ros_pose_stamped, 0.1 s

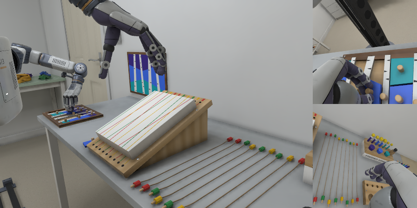R 490 -388 331, 0 0 -100, 100 0 0, 96, tips 15 -12 123, 21 106 124, 4 106 125, -13 107 122, -28 104 102. L 253 459 42, -5 4 -100, 49 87 1, 5, tips 15 -36 125, 24 -57 126, 7 -54 125, -10 -41 64, -22 -39 57. Base. Camera 423 -898 397, 21 94 -27, 97 -24 -5
right_pose: {position: {x: 0.4897, y: -0.3880, z: 0.3313}, orientation: {x: -0.707, y: -0.707, z: 0.000, w: 0.000}}
right_gripper: {position: 0.0960}
right_thumb: {thumb_x: 0.0150, thumb_y: -0.0120, thumb_z: 0.1231}
right_index: {index_x: 0.0211, index_y: 0.1056, index_z: 0.1242}
right_middle: {middle_x: 0.0040, middle_y: 0.1063, middle_z: 0.1253}
right_ring: {ring_x: -0.0125, ring_y: 0.1067, ring_z: 0.1216}
right_little: {little_x: -0.0281, little_y: 0.1044, little_z: 0.1022}
left_pose: {position: {x: 0.2527, y: 0.4589, z: 0.0420}, orientation: {x: -0.251, y: -0.967, z: -0.015, w: 0.030}}
left_gripper: {position: 0.0047}
left_thumb: {thumb_x: 0.0148, thumb_y: -0.0357, thumb_z: 0.1252}
left_index: {index_x: 0.0239, index_y: -0.0569, index_z: 0.1257}
left_middle: {middle_x: 0.0066, middle_y: -0.0541, middle_z: 0.1251}
left_ring: {ring_x: -0.0096, ring_y: -0.0408, ring_z: 0.0636}
left_little: {little_x: -0.0216, little_y: -0.0390, little_z: 0.0573}
base: {forward: 0.0000, left: 0.0000, turn_left: 0.000}

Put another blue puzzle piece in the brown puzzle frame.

right_pose: {position: {x: 0.4895, y: -0.3880, z: 0.3314}, orientation: {x: -0.707, y: -0.707, z: 0.000, w: 0.000}}
left_pose: {position: {x: 0.2548, y: 0.4582, z: 0.0390}, orientation: {x: -0.252, y: -0.967, z: -0.019, w: 0.030}}
left_gripper: {position: 0.0000}
left_thumb: {thumb_x: 0.0151, thumb_y: -0.0388, thumb_z: 0.1243}
left_index: {index_x: 0.0233, index_y: -0.0540, index_z: 0.1248}
left_middle: {middle_x: 0.0066, middle_y: -0.0534, middle_z: 0.1249}
left_ring: {ring_x: -0.0096, ring_y: -0.0409, ring_z: 0.0636}
left_little: {little_x: -0.0214, little_y: -0.0390, little_z: 0.0572}
base: {forward: 0.0000, left: 0.0001, turn_left: 0.000}
